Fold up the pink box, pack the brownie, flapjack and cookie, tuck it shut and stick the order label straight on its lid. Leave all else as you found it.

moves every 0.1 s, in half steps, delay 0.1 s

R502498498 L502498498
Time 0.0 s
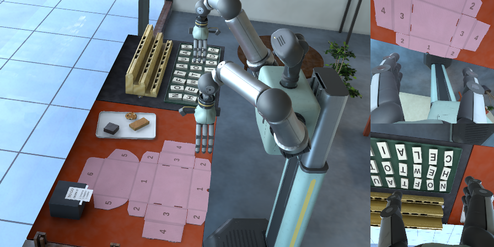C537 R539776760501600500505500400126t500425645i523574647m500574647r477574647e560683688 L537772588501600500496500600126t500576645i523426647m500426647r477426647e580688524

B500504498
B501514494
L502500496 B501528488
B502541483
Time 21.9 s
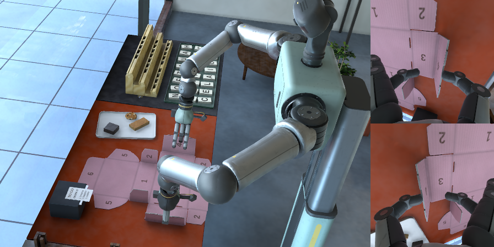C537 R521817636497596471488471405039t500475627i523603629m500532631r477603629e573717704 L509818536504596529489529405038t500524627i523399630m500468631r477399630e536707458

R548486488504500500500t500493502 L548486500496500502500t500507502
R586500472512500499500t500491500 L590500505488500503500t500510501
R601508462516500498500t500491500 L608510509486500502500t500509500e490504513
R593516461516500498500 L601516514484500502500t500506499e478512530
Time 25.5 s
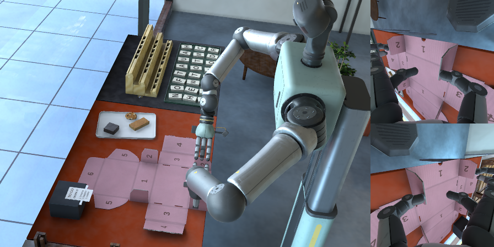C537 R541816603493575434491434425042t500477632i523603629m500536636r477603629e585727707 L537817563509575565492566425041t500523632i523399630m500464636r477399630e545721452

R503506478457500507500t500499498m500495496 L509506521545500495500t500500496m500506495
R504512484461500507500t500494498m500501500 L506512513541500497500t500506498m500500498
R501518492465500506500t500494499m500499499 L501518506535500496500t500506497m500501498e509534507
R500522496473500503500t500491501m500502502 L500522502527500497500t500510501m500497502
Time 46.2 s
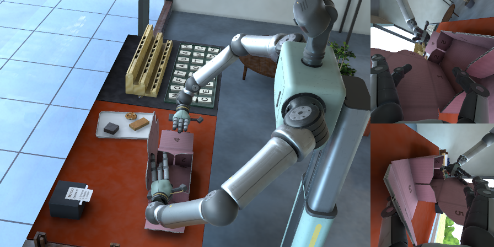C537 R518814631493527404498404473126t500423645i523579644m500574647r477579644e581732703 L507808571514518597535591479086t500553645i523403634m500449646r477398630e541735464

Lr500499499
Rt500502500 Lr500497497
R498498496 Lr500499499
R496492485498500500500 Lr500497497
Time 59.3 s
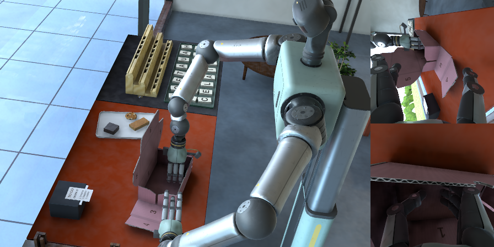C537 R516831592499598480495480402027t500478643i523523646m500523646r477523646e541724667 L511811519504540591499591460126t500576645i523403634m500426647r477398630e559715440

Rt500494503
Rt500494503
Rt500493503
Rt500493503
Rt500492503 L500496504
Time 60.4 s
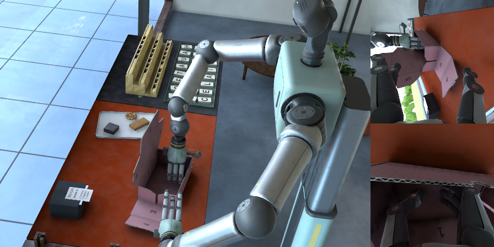C537 R516831591499598480495480402029t500477644i523523646m500523646r477523646e541724666 L511810519505541591498591459126t500576645i523403634m500426647r477398630e558715441

Rt500491503 L419498518500526500500
Rt500491503 L401498522500530500500
L409500523500528500500
Rt500490503 L451516524498516500500
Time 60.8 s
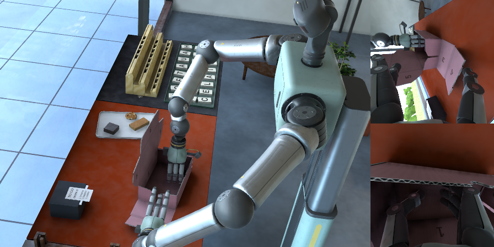C537 R516831591499598480495480402029t500476645i523523646m500523646r477523646e541724666 L495810522521540589491592461126t500576645i523403634m500426647r477398630e540720458

L495532528498504500500
L514528536502500500500
L515512544504500500500
Rt500489503 L516504552504500498500
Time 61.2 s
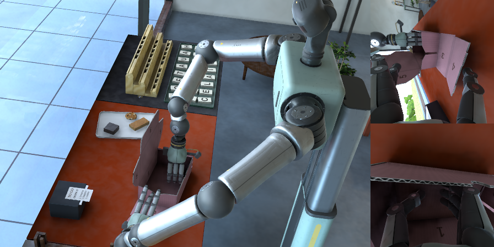C537 R516830591499598480495480402029t500476645i523523646m500523646r477523646e541724666 L492815529526539588489592463126t500576645i523403634m500426647r477398630e537725463

L514498550
L513478542
L510458533
L512442536
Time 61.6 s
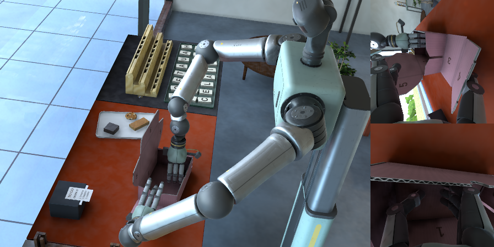C537 R516830591499598480495480402029t500476645i523523646m500523646r477523646e541724666 L495813539526538589490593464126t500576645i523403634m500426647r477398630e537723462

L514432548502500500500e500458482
L517432562t500497501
L517446558
Rt500490503 L502488504504500498500t500496502
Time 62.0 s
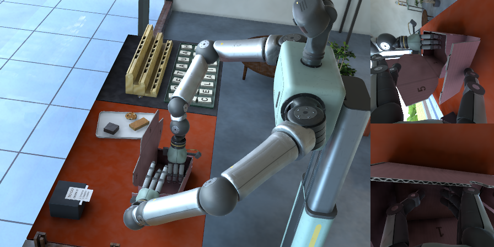C537 R516830591499598480495480402030t500475645i523523646m500523646r477523646e541724666 L498799549525538589490593464126t500577644i523403634m500426647r477398630e538714458

L486538448
Rt500490503 L482572435506500497500t500497501
L487582458510500497500
L500564498512500497500t500499500
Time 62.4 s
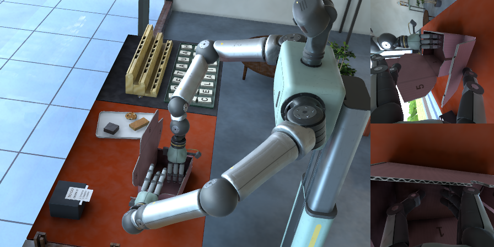C537 R516830591499598481495481402030t500476645i523523646m500523646r477523646e541724666 L495810540526532591491595469126t500574646i523403634m500426647r477398630e538725462

L511536528510500497500t500501499
Rt500491503 L509514525t500502499
hold
L500498502500498500500
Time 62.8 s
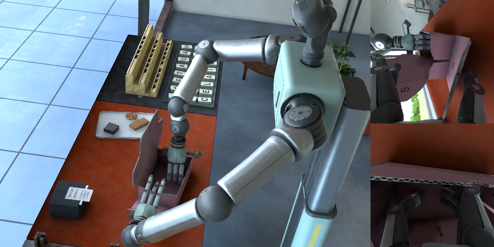C537 R516830591499598480495480402029t500476645i523523646m500523646r477523646e541724666 L497815543527528592492596473126t500575645i523403634m500426647r477398630e538732466

Lt500501500
hold
Lr500499499
Rt500491502 Li500501500r500503503
Li500509506r500513509
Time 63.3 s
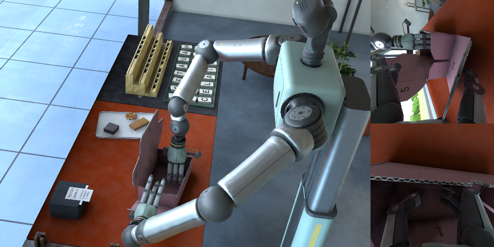C537 R516830591499598480495480402029t500476645i523523646m500523646r477523646e541724666 L496815543526527593493596474126t500576645i523404635m500426647r477399631e538732466

Li500517510r500522513
Li500514507r500519511
Li500509504
Li500506502r500507503
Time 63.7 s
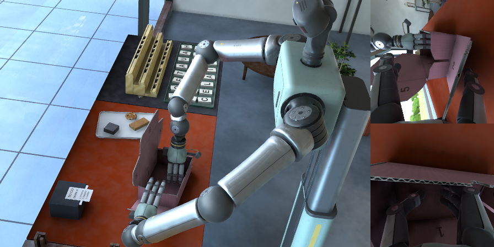C537 R516830591499598480495480402029t500476644i523523646m500523646r477523646e541724666 L496815543526527593493596474126t500576645i523421645m500426647r477420645e538732465

hold
Li500503501
L502498504502500500500
L504490515504502498500r500501500
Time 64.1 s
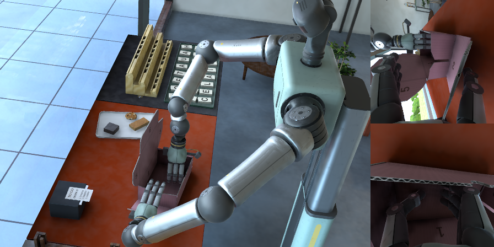C537 R516830591499598480495480402029t500476644i523523646m500523646r477523646e541724666 L496815543526527593493596474126t500576645i523425646m500426647r477425647e538732466

L507480525506502499500t500498500i500503500m500502500r500503500
L505474525510500497500t500496502i500503501m500502501
L506472519513500495500t500489504i500505502m500506502r500505502
L506474519515500496500t500479506i500510503m500510503r500509503
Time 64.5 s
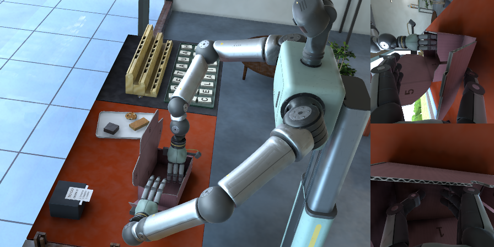C537 R516831591499598480495480402029t500476644i523523646m500523646r477523646e541724666 L497811547527521594494598480126t500575645i523428647m500428647r477428647e539733465

L507478523515500496500t500478506i500510503m500510503r500510503
L507484525513500495500t500488503i500504501m500504501r500504501
L509486525512500497500t500497500i500499500m500499500r500499500
L507492523510500499500t500503499i500497499m500497499r500497499
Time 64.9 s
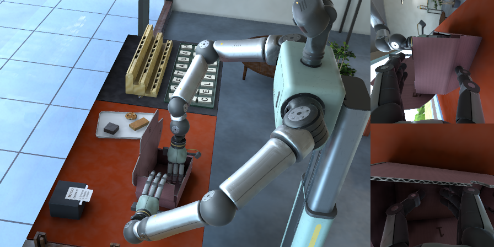C537 R516830591499598480495480402029t500476644i523523646m500523646r477523646e541724666 L498807551527511596497599489105t500559650i523437650m500437650r477437650e541736466

L508498521506500499500t500501499i500499499m500499499r500499499
L506504517t500498499i500501499m500501499r500501499
Rt500492502 L505508513t500496500i500503500m500503500r500502500
L501512506t500494500i500504500m500504500r500504500
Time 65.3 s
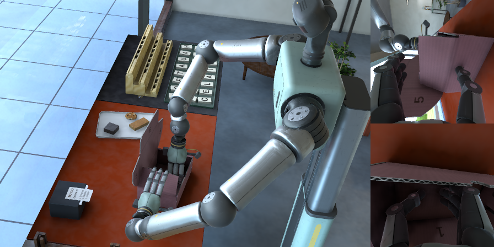C537 R516831591499598480495480402029t500476644i523523646m500523646r477523646e541724666 L500807555527507596498600493104t500559649i523436649m500437649r477436649e541739468

Rt500492503 L502514504t500494499i500504500m500504500r500505500
L501514506496500502500t500493499i500504500m500505500r500505500
L503512508488500503500t500493499i500505500m500505500r500505500
L504508515479500506500t500493499i500505500m500505500r500505500
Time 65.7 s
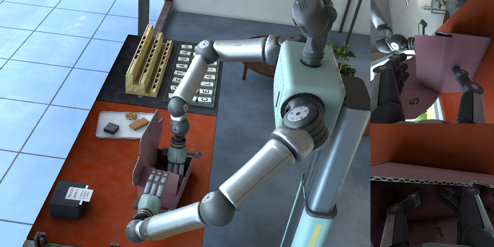C537 R516831591499598480495480402029t500476644i523523646m500523646r477523646e541724666 L500810555527510596497600490092t500552648i523441649m500442649r477442649e540738468

L506510517471500509500t500494499i500505499m500505499r500505499
L506510517467500510500t500492498i500507499m500507499r500506499
L506510517465500510500t500495498r500505499e472440499
L504510517465500510500t500490498i500508499m500508499r500508499
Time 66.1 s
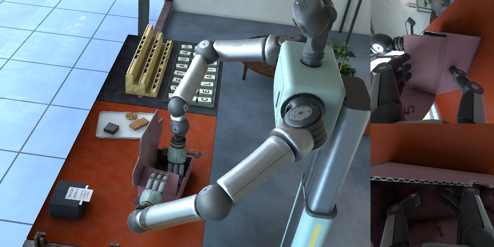C537 R516831591499598480495480402029t500476644i523523646m500523646r477523646e541724666 L500812558526532591491595469077t500543647i523449648m500449648r477449648e535727466

L504512517462500512500t500489497i500510499m500509499r500509499
L506512519460500511500t500487497i500511499m500511499r500510499
L507512523456500513500t500481495i500517498m500517498r500517498
L507512523454500513500t500485496i500515498m500515498
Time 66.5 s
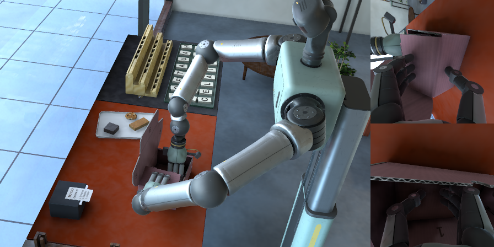C537 R516830591499598481495481402029t500476645i523523646m500523646r477523646e541724666 L501816561521562575483578440053t500532644i523461647m500461647r477462647e530715468

L507512523456502513500t500489498e473470537
L507512523463502510500t500497500i500503500m500503500r500503500
L508514521469500508500t500503502i500499501m500499501r500499501
L506516517475500507500t500509502i500496501m500495501r500495501
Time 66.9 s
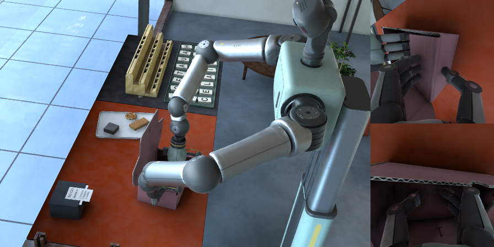C537 R516830591499598481495481402030t500476645i523523646m500523646r477523646e541724666 L501818562516581556478558422041t500528643i523469646m500469646r477469646e525709475

L505518513479500506500t500505502i500499501m500499501r500499501
L501518506485500504500t500502501
L500516502492500501500t500499500i500501500m500501500r500501500
L500510498496500500500t500493500i500502500m500502500r500502500
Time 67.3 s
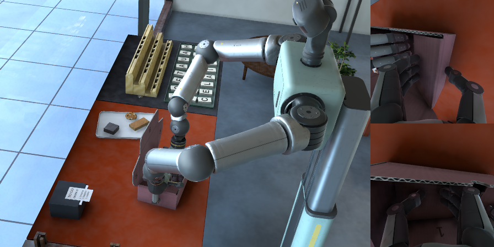C537 R516830591499598480495480402029t500477645i523523646m500523646r477523646e541724666 L502822564512589544475546415051t500536645i523466647m500467647r477467647e523708481

Lt500493499
Li500503499m500503499r500503499
Lt500495499i500504499m500504499r500504499
hold
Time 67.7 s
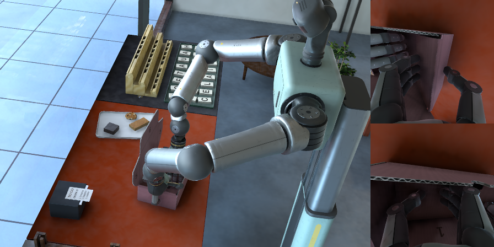C537 R516830591499598480495480402029t500477645i523523646m500523646r477523646e541724666 L502823563512589543476545414047t500532645i523468646m500468646r477468646e523708481

hold
L502510500t500496499i500501500m500501500r500501500
Rt500491502 L500520498t500495499i500501500m500501500r500502500
L500520498496500502500i500502500m500502500
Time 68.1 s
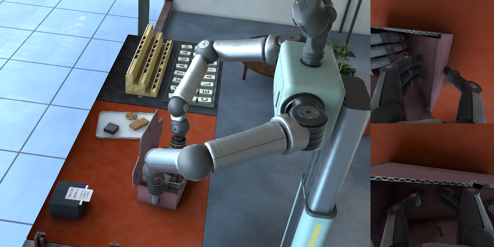C537 R516830591499598480495480402029t500477645i523523646m500523646r477523646e541724666 L502825563512589543476545414044t500531644i523469646m500469646r477469646e523710481

L498516498490500503500t500496500i500503500m500503500r500503500
L500512498485500504500r500503500
L500510498485500504500t500496500i500503500m500504500r500504500
L500508500485500504500t500495500i500504500m500504500r500505500
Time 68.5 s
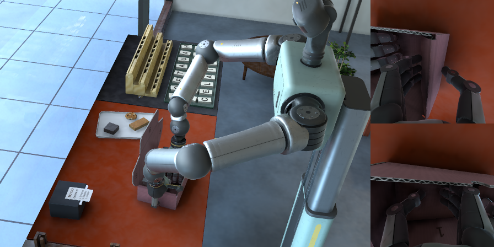C537 R516831591499598480495480402029t500476644i523523646m500523646r477523646e541724666 L502828562510593537474538411039t500528644i523471646m500471646r477471646e521710486

Rt500491503 L500506500487500505500t500494499i500504500m500504500
L502504502487500505500t500493499i500505500m500505500r500505500
L502502502488500503500t500493498i500505499m500505499r500505499
L500500502492500501500t500492498i500506499m500506499r500506499
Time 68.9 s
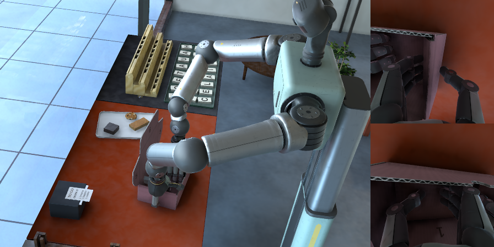C537 R516831591499598480495480402029t500476644i523523646m500523646r477523646e541724666 L502829562508596527473528408030t500523644i523475646m500475646r477475646e519709491

Lt500491498i500506499m500506499r500506499
Lt500490497r500506499
Lt500489497i500506499m500506499r500506499
L502500502t500489497i500506499m500507499r500507499
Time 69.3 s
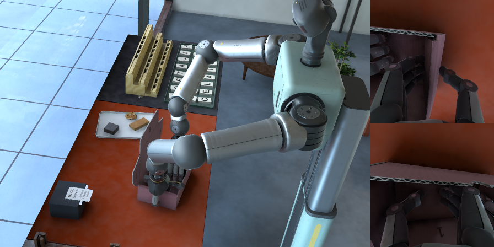C537 R516831591499598480495480402029t500476644i523523646m500523646r477523646e541724666 L501829562508596525473526407027t500522644i523477646m500477646r477477646e519708491

Lt500488496i500507498r500507498
Lt500487496i500507498m500507498r500508498
Lt500486495i500507498m500507498
Lt500485495m500508498r500508498
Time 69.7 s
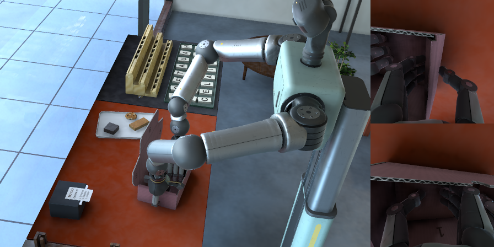C537 R516831591499598480495480402029t500476644i523523646m500523646r477523646e541724666 L501829562507597525473526407024t500521644i523479646m500479646r477479646e519709491

R500502502t500487503i500503500m500503500r500503500 Lt500484494i500508498r500508498
R496478502
R494448499t500487502i500503500m500503500 L502498502t500483494i500509498m500509497r500509497
R497420490494498503500t500495499i500505500m500505500r500505500 Lt500483494i500510498m500510497r500510497
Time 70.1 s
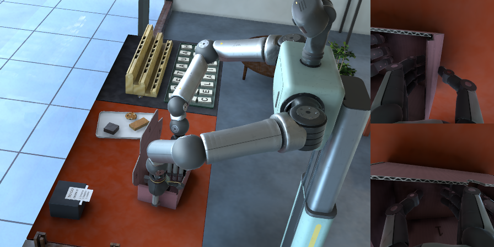C537 R515827591499598480495480402041t500467647i523526647m500526646r477526646e541722668 L501829562508596525473526407022t500519643i523480646m500480646r477480646e519709491

R500406484493498505500t500498498i500508500m500508500r500508500 L504496498500500502500
R500402484493500505500t500497498i500510500m500510500r500510500e496452514 Lt500482492i500512496m500512496r500512496
R503418474485498510500t500494499i500511500m500511500r500511500e509464529 L502498500
R509454459467496522500t500491499i500512500m500512500r500512500 Lt500481492i500513496m500513496r500513496
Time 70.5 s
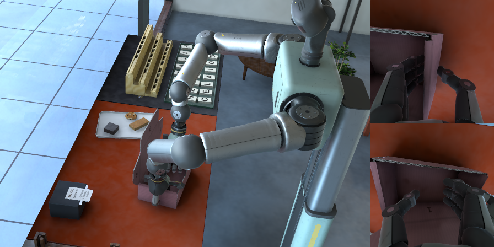C537 R514808588495597475497474403054t500463645i523534647m500534646r477534646e542712673 L502829562507597525473526407019t500517643i523481646m500481646r477481646e519708491

R516480450452494532500t500489500i500512500m500512500r500512500
R520486448445494538500t500488500i500511500m500511500r500511500 Lt500480491m500513496r500513496
R522488448445494540500
R522490450445494538500t500495500
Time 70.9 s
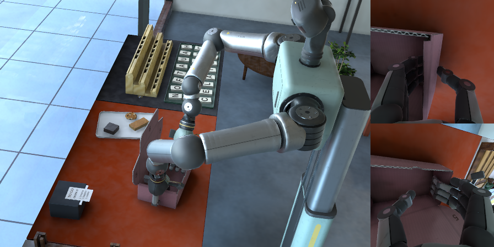C537 R517802576477579443510444418079t500451645i523548647m500548647r477548646e557725689 L501829562507597525473526407017t500517643i523482646m500482646r477482646e519708491

R522492450445494538500e575574529
R520494450447496540500
R515500445451496536500
R508506432460496529500 L502500498
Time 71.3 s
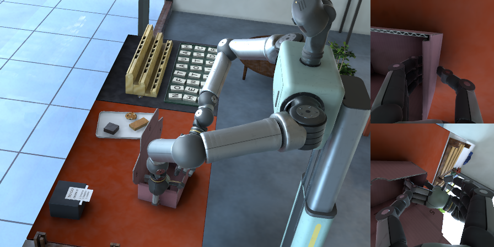C537 R520799565463542417531422446084t500448645i523550647m500550647r477550646e570741691 L501829562507597525473526407017t500516643i523482646m500482646r477482646e519708491

R495508413473498521500
R481514389
R478518401e460542415
R490518446e476520451
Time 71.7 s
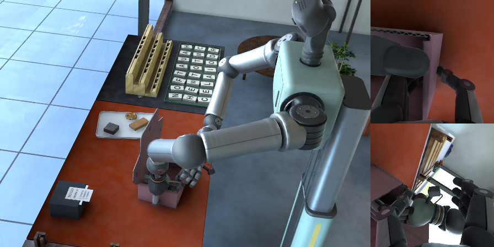C537 R518800545460524411541418460084t500448645i523550647m500550647r477550646e565754675 L501829562507597525473526407016t500516643i523482646m500482646r477482646e519708492

R501518490
R507516509 Li500512495m500512495
R508520515500500500500 Lt500480491i500513495m500513495r500513495
R506526515t500497499
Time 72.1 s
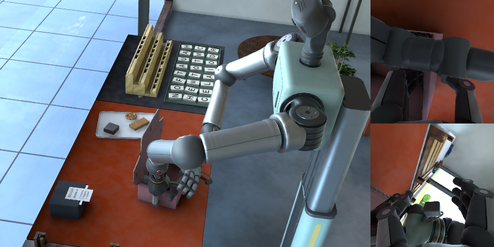C537 R517802541460524411542419459081t500451646i523550647m500550647r477550646e565755673 L501829562507597525473526407015t500516643i523484646m500483646r477483646e519709491

R506532515t500494499
R508536517t500491498
R510542519t500487498
R509546521t500484498 Lt500482492i500507498m500508497r500509497
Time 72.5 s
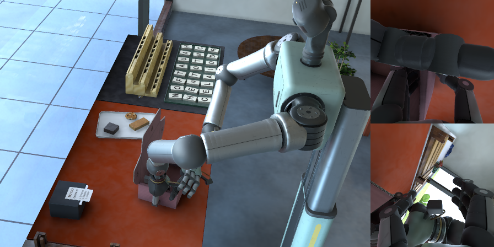C537 R517804543459524412543420459074t500458646i523550647m500550647r477550646e566755674 L501830562507597525473526407005t500511642i523490644m500489644r477488644e519709492

R510546519t500482498 Lr500509497
R510542519t500479497 Li500507498m500508497
Rt500477497 Lt500483492i500508497m500509497r500511496
Rt500475496 Lm500510497
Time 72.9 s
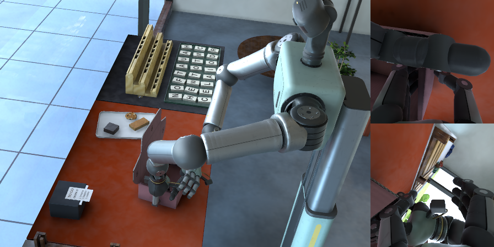C537 R517805543460524412544421458074t500458646i523550647m500550647r477550646e566755674 L501830562507597525473526407005t500511642i523489645m500488644r477488645e519709492

Rt500473495
Rt500472494
Rt500471494
Rt500470493 Lt500481491i500509497m500510496r500512495
Rt500470493
Rt500469492
Rt500469492 L500500502500500500500
Rt500468492
